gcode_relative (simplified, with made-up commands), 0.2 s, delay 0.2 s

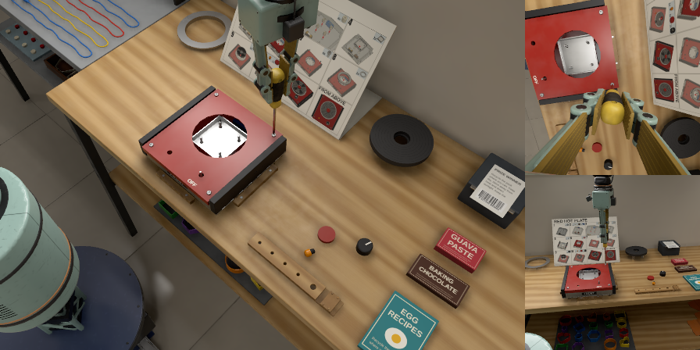R 150 -690 223, 0 0 -100, 41 -91 0, 30. Base. Camera -534 -585 947, 54 -6 -84, -12 -99 0

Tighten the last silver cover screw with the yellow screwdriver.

G91 G1 X-0.2 Y0.0 Z0.8 A0.0 B0.0 C17.4 S20.0
